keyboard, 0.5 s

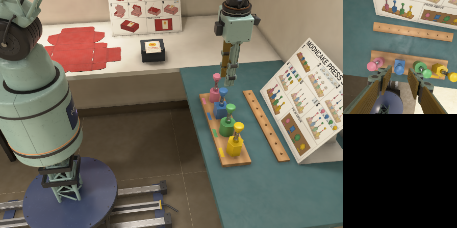R 202 613 883, 1 100 0, 13 0 -99, 47. Base. Camera 1627, 0 67 74, 100 0 0

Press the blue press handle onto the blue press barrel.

> r37
